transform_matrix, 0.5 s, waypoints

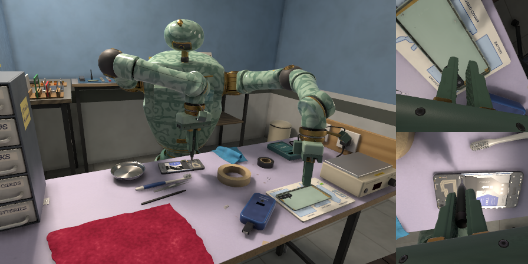R 527 24 90, 1 -1 -100, 43 -90 1, 11. L 712 343 71, 13 2 -99, 91 -40 11, 12. Base. Camera 1282 -34 419, -94 9 -34, 8 100 5
right matrix: 0.901 0.434 0.014 0.527 0.435 -0.901 -0.007 0.024 0.009 0.012 -1.000 0.090; gripper: 0.011
left matrix: 0.397 0.909 0.129 0.712 0.915 -0.403 0.019 0.343 0.069 0.110 -0.992 0.071; gripper: 0.012
base: 0.000 0.000 0.000

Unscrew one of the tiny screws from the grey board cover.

right matrix: 0.939 0.344 0.009 0.527 0.344 -0.939 -0.010 0.025 0.005 0.013 -1.000 0.094; gripper: 0.000
left matrix: 0.397 0.909 0.128 0.712 0.915 -0.403 0.019 0.343 0.069 0.110 -0.992 0.071
